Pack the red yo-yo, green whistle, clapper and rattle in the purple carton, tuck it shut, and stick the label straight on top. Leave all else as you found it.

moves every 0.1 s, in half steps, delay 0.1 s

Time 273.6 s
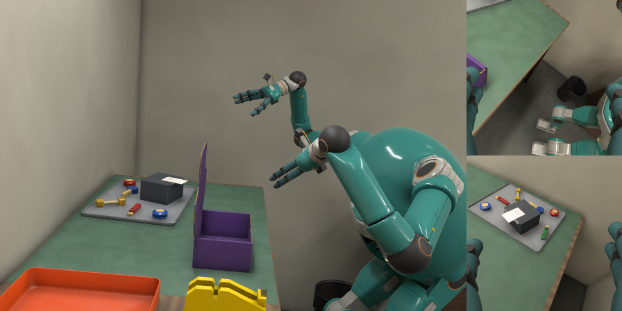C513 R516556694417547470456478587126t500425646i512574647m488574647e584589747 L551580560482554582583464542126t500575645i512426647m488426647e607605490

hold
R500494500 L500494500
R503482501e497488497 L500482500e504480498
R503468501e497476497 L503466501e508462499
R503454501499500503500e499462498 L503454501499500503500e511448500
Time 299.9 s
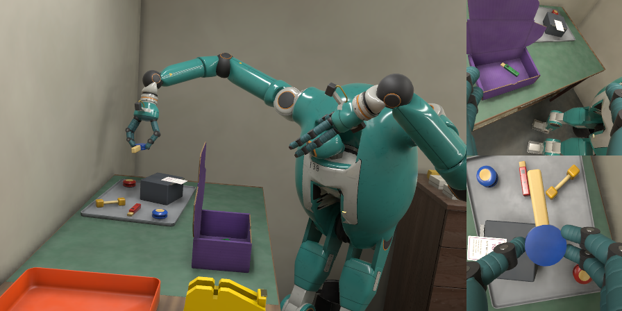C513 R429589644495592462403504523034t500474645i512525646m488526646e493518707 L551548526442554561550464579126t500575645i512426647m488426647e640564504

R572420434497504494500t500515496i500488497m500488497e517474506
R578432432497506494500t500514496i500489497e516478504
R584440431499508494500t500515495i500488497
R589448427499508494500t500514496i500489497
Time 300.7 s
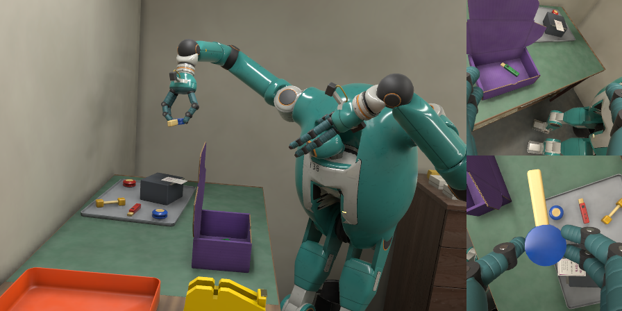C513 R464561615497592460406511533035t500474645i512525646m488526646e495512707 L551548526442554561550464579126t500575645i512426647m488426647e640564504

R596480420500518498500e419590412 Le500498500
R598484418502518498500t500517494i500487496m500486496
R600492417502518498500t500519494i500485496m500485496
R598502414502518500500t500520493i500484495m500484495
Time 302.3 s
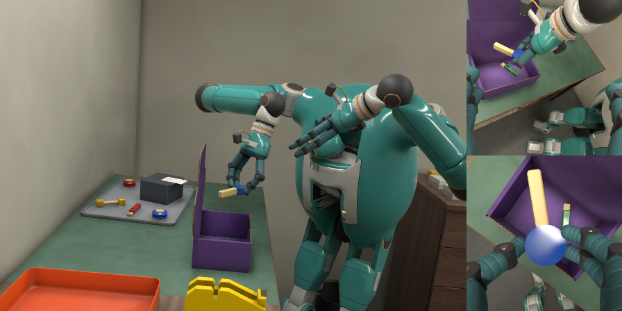C513 R514596547473594480437498578034t500474645i512525646m488526646e484543619 L551548526442554561550464579126t500575645i512426647m488426647e640564504

R463618468502512504500
R468610478500508502500t500517495i500486496m500486496
R475598487
R483582494
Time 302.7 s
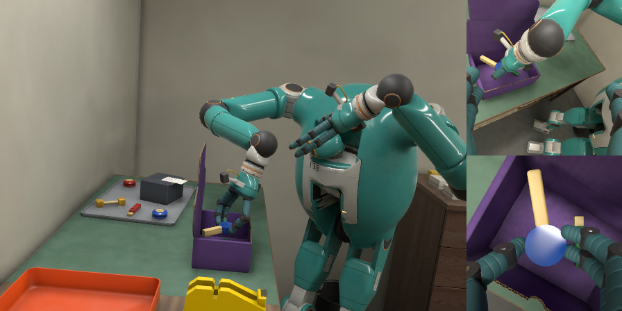C513 R507620539469594485445495583034t500474645i512525646m488526646e489556613 L551548526442554561550464579126t500575645i512426647m488426647e640564504

R488566497500500500500t500513496i500490497m500490497
R494536499t500504499i500496499m500496499
R498512500t500499500i500501500m500501500
Rt500498500i500502500m500502500
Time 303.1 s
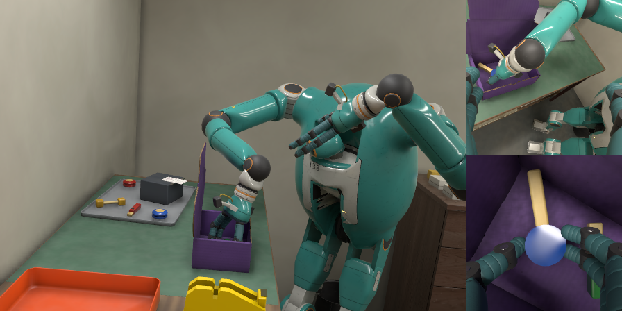C513 R505633538469594485445495583035t500473645i512525646m488526646e491563613 L551548526442554561550464579126t500575645i512426647m488426647e640564504

Rt500497500i500503500m500503500
Rt500497500i500504500m500504500
Rt500493500i500508500m500507500
hold
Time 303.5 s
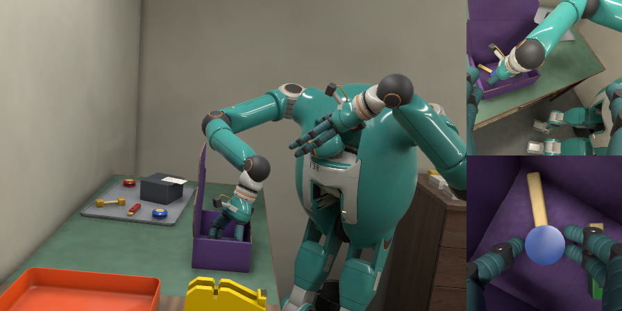C513 R505634538469594485445495583042t500470645i512528646m488529646e491563613 L551548526442554561550464579126t500575645i512426647m488426647e640564504

hold
hold
hold
hold
R500470502
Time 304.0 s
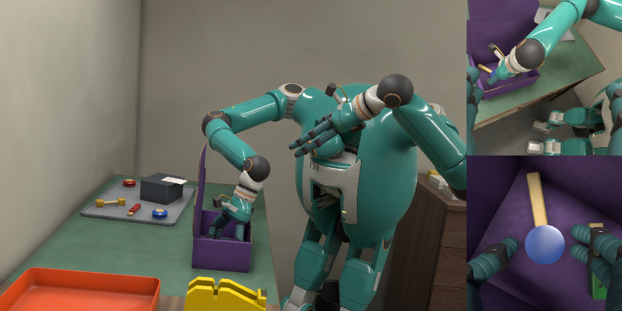C513 R505634538469594485445495583053t500464645i512535646m488535646e491563613 L551548526442554561550464579126t500575645i512426647m488426647e640564504

R502438504
R505410507498500498500
R509398513t500499500
R509386523496498498500
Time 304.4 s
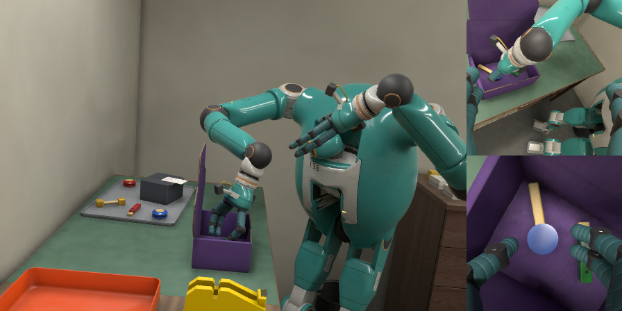C513 R505622539469594484445496583054t500464645i512535646m488535646e489557614 L551548526442554561550464579126t500575645i512426647m488426647e640564504

R512384534496498496500i500501500m500501500
R509386547495500493500
R505392559495500491500t500499500i500502500m500502500
R495402576495500491500
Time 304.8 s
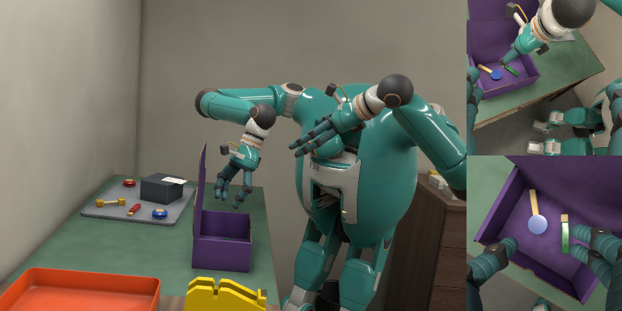C513 R507597546472594481444500583055t500463645i512535646m488535646e483544621 L551548526442554562550464579126t500575645i512426647m488426647e640564504

R486416589495500491500t500498500
R471436599495502491500
R454456605495504489500i500501500m500501500
R442478608495504489500
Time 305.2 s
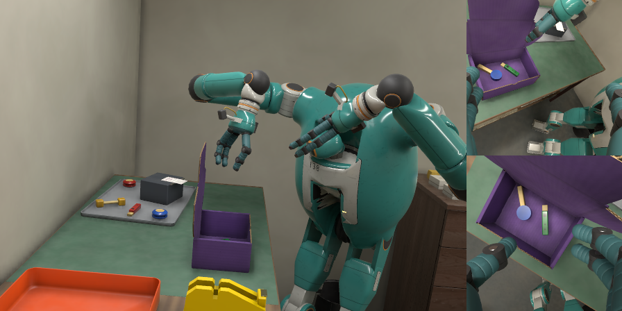C513 R504579564477594476445508583058t500462645i512537646m488537646e476536640 L551548526442554562550464579126t500575645i512426647m488426647e640564504

R434492607497506492500t500499500i500502500m500502500
R428504605497508492500
R426512600499510492500t500499500
R422518600501512492500
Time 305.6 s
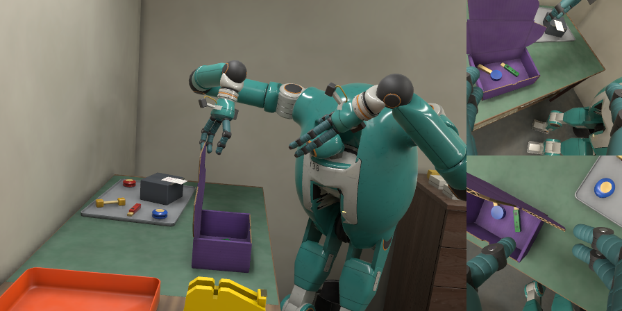C513 R490576587483595474449514585060t500461645i512538646m488538646e474532672 L551548526442554561550464579126t500575645i512426647m488426647e640564504

R423522596501514494500t500498500i500501500m500501500
R421526596502518496500
R421528594504520496500i500502500m500502500
R421530592504522498500
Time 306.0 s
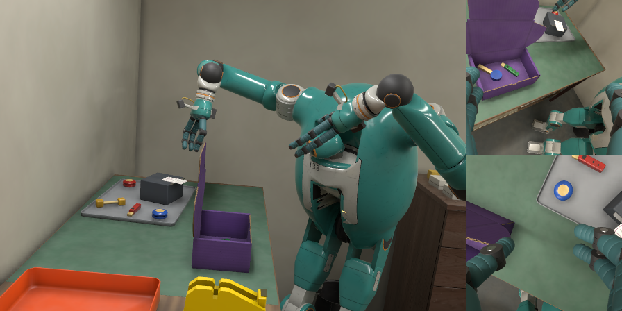C513 R473581608485596476459516590062t500460645i512539646m488539646e484524697 L551548526442554561550464579126t500575645i512426647m488426647e640564504

R421532590506524499500t500499500
R421534590508526501500
R421536590510530503500t500499500i500501500m500501500
R421538590509532505500
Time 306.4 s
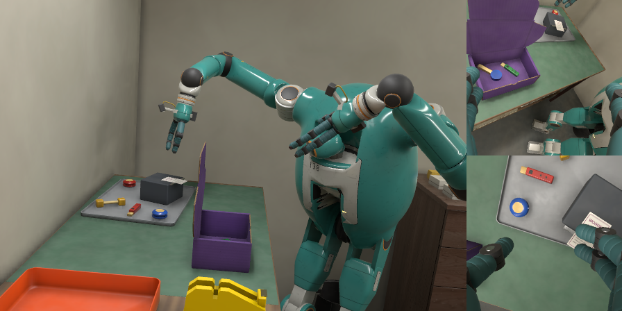C513 R456588627482597483476513596064t500459645i512540646m488540646e493517707 L551548526442554561550464579126t500575645i512426647m488426647e640564504

R422540588509532505500t500499500i500502500m500502500
R422540586511532507500
R422542586511532507500t500498500
R422544582511532509500
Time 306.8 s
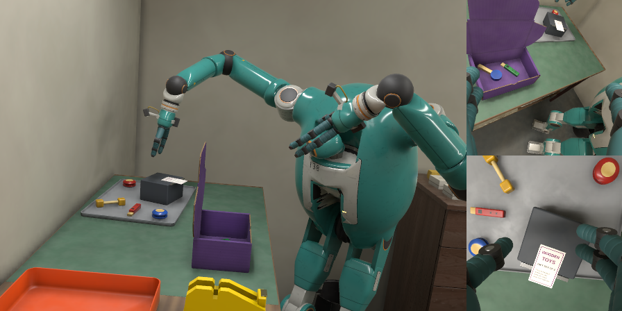C513 R439597647476597495500505600066t500458645i512541646m488541646e494516708 L551548526442554561550464579126t500575645i512426647m488426647e640564504

R425548580511530509500i500501500m500501500
R429550575511528509500
R436550567509524509500
R450548551505516507500
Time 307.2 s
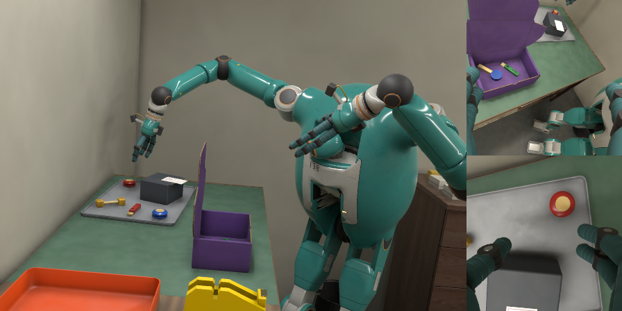C513 R422607665471595509522498598068t500456645i512542646m488542646e490522706 L551548526442554561550464579126t500575645i512426647m488426647e640564504

R466544532504510504500
R482528516
hold
R500500500
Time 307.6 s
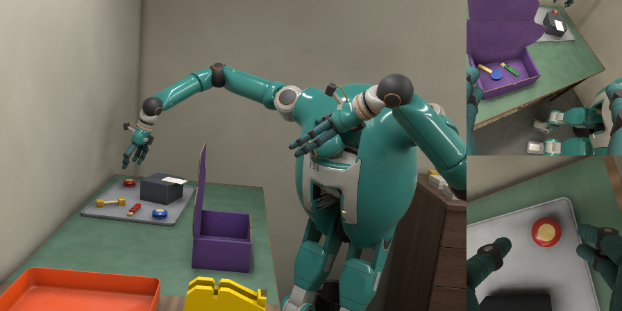C513 R414616673469594514531496595069t500456645i512542646m488542646e487529704 L551548526442554561550464579126t500575645i512426647m488426647e640564504

hold
R500504500t500501500i500499500m500499500
R500528500e493508493
R498554502e485522486
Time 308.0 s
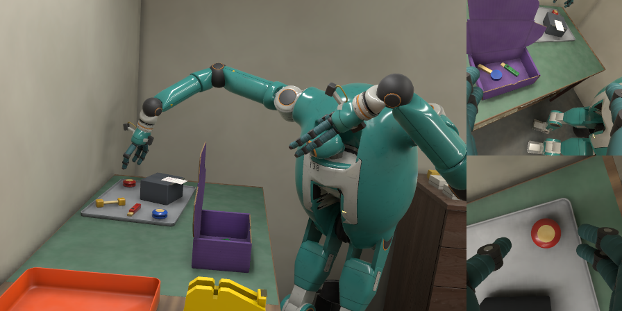C513 R414616673469594514531496595068t500456645i512542646m488542646e487529704 L551548526442554561550464579126t500575645i512426647m488426647e640564504

R496562502
R498556504
R496542504
R498538502
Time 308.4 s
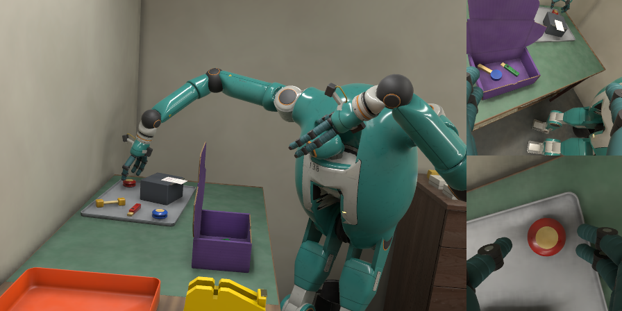C513 R413628673469594514531496595067t500457645i512542646m488542646e485534702 L551548526442554561550464579126t500575645i512426647m488426647e640564504

R498530502
R498522502
R498510502
hold
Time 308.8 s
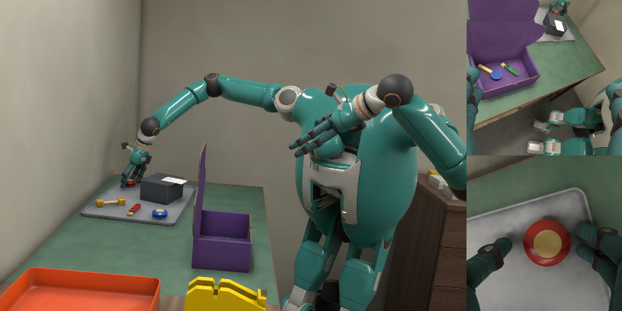C513 R413635674469594514531496595067t500457645i512542646m488542646e483538701 L551548526442554561550464579126t500575645i512426647m488426647e640564504

hold
Rt500504500i500496500m500496500
Rt500512500i500488500m500488500
Rt500512500i500488500m500488500
Rt500512500i500488500m500488500
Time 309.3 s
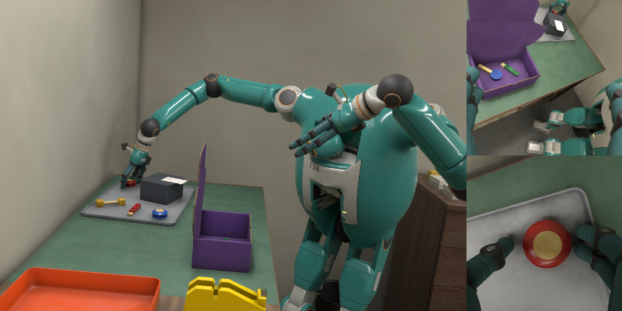C513 R413635674469594514531496595059t500461645i512538646m488538646e483538700 L551548526442554561550464579126t500575645i512426647m488426647e640564504

Rt500503500i500498500m500498500
Rt500511497i500492498m500492498
Rt500522493i500484496m500484496
Rt500527490i500479494m500479494
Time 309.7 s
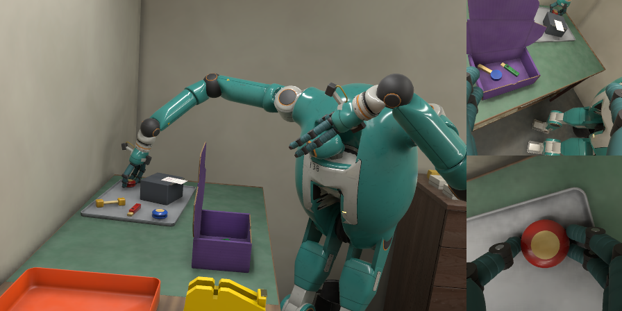C513 R413635674469594514531496595044t500469645i512530646m488530646e483538700 L551548526442554561550464579126t500575645i512426647m488426647e640564504

hold
Rt500527490i500478494m500478494
hold
hold
R509480489
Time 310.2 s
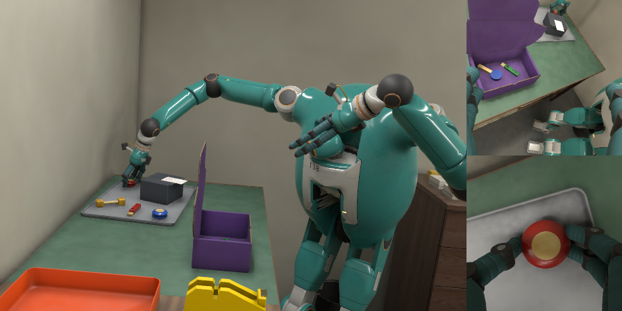C513 R413635674469594514531496595041t500471645i512529646m488529646e483538700 L551548526442554561550464579126t500575645i512426647m488426647e640564504

R519456478498498498500
R530432463492496495500
R542422450487494492500
R551414441483490490500
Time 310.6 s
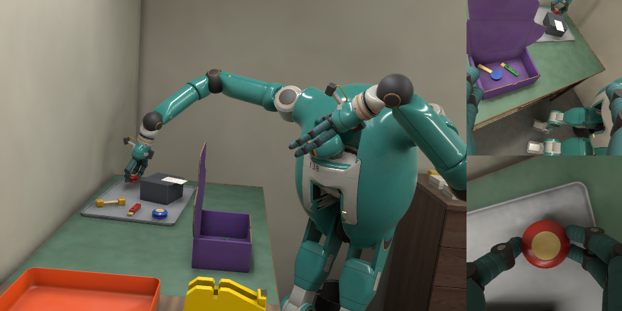C513 R417627669470595511529498596041t500471645i512529646m488529646e485533702 L551548526442554561550464579126t500575645i512426647m488426647e640564504

R556412434479488488500
R560414430477488487500
R560414428477486489500
R560416428477486489500
